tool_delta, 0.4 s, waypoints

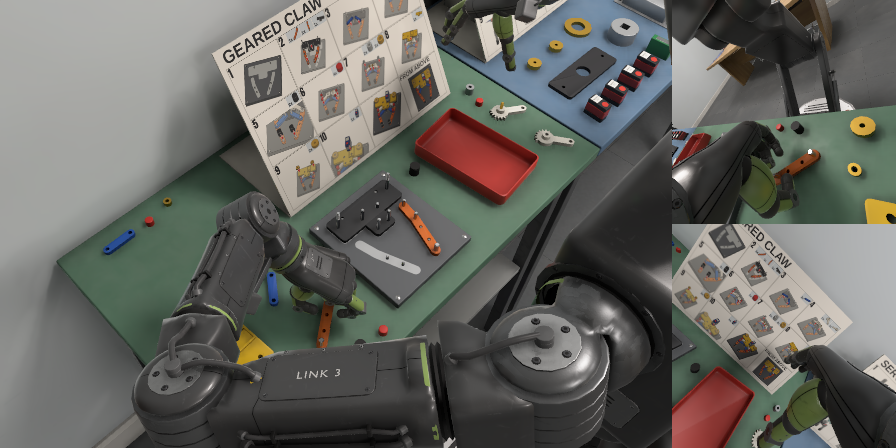R 238 733 857, 1 100 -1, -81 1 58, 96, tips 15 -12 123, 21 106 124, 4 106 125, -13 107 122, -28 104 102. L -10 896 456, 0 100 -1, -99 0 15, 15, tips 17 -26 106, 17 -68 108, 6 -43 74, -10 -40 66, -22 -39 60. Base. Camera 915, 0 82 57, 100 0 0

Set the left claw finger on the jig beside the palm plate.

R500500500t500500500i500500500m500500500r500500500l500500500 L499500524500500501499t500500500i500500500m500500500r500500500l500500500 B500500500
